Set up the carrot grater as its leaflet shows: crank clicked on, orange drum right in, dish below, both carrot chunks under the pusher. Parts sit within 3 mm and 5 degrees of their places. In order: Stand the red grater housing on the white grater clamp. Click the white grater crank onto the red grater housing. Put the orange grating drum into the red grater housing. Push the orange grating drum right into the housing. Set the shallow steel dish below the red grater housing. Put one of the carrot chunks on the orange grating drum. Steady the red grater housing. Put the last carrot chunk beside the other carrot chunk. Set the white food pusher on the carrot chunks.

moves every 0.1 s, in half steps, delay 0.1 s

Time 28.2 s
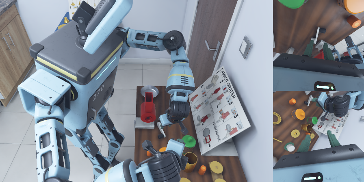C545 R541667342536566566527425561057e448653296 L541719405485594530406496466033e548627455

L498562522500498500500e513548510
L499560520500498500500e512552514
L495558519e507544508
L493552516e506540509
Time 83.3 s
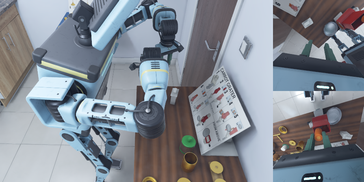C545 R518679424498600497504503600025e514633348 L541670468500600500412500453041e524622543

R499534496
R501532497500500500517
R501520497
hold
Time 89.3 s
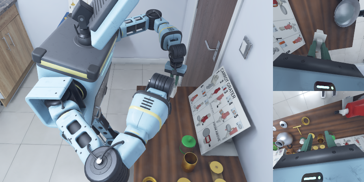C545 R523670369498600497504503600042e484630306 L556699465504600497413505549017e528637540

L454406456494538491500
L454406456496536491500e503450481
L457412457496534491500e504450477
L464426463497530493500e503458480
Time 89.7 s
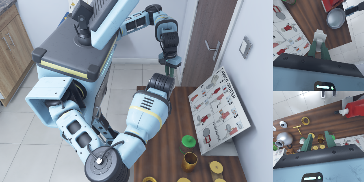C545 R523670369498600497504503600042e485630306 L545676454510599490433514573017e529625536

L474448474498528494500e502474484
L486472486503550492500
L496490495508576488500
L500500500510588487500
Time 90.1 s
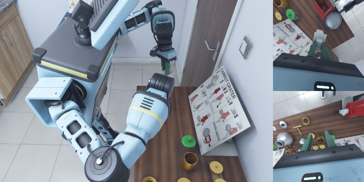C545 R523670369498600497504503600042e485630306 L540667450512598487462516591017e530623533

L501500502512590487500e502506499
L500500500513590489500
L500500500513590489500
L502500499512592487500e503508501
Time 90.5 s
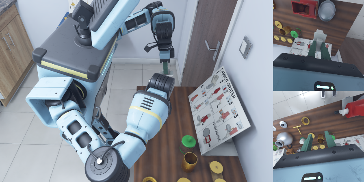C545 R523670369498600497504503600042e485630306 L540667450511599487529509595017e530625533

L500500500510592487500
L500500500510590487500
L497500497510586487500e502504495
L480492482506562489500
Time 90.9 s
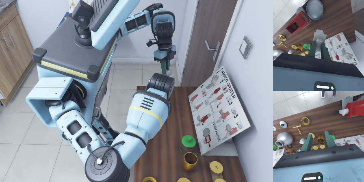C545 R523670369498600497504503600042e485630306 L540667450511599487583498556017e531626533

L462484464503536490500
L447478448501526491500
L440474440498528490500
L437474439498530490500
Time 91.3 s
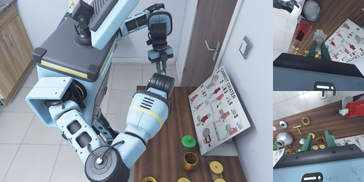C545 R523670369498600497504503600042e485630306 L532663441515598485595490529017e534622523

L437474439498530490500e509462436
L438480443498528490500
L442490448498526490500
L461510466500518494500
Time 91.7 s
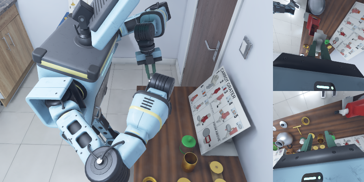C545 R523670369498600497504503600042e485630306 L518658428519596480598482507017e535615509

L480526487499510498500
L493522499
hold
hold
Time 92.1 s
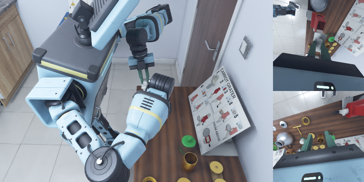C545 R523670369498600497504503600042e485630306 L514662425519596479598481501017e536617506

hold
hold
hold
L508506514501500497500
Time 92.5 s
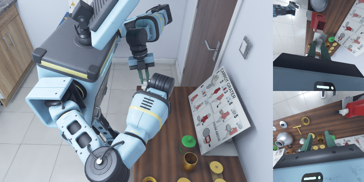C545 R523670369498600497504503600042e485630306 L514662425519596479598481501017e536617507

L514512525500500496500
L510514526
L504512520
L501512513
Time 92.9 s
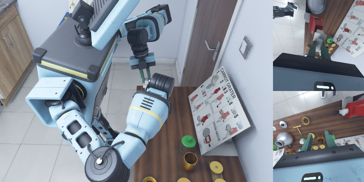C545 R523670369498600497504503600042e485630306 L516665430521595479598479501017e536619512

L499512509
L496510506
L493506503
L499506503500502506500
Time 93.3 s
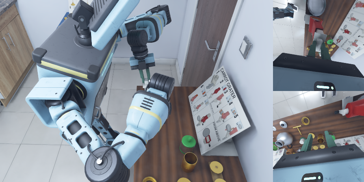C545 R523670369498600497504503600042e485630306 L515667431521595479598479501017e536620513

L508508503501504513500
L519506503502504521500
L525502503506506526500
L519508494513504521500
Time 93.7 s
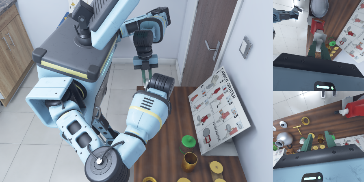C545 R523670369498600497504503600042e485630306 L518668432506598481600493497017e537625516

L511514485520502512500
L502520478525500503500e509484436
L499522477525500499500
L500520485516500498500
